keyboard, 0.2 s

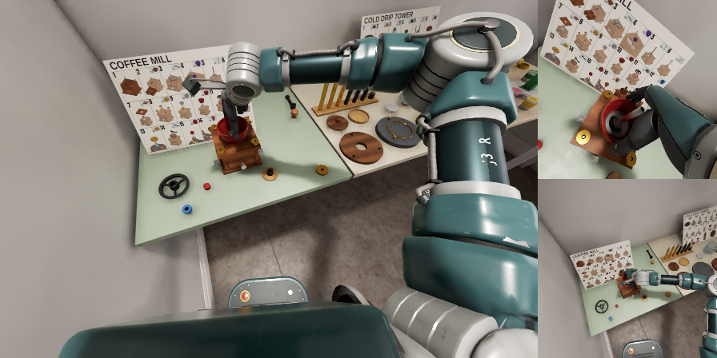R -112 368 436, -10 99 -5, -32 1 95, 94, tips 15 -8 124, 24 101 125, 6 101 126, -10 43 56, -22 41 51. Base. Camera 522, 0 84 54, 100 0 0

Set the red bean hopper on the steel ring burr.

> r11 thumb 0 -4 -1 index 0 3 -1 middle 0 4 0
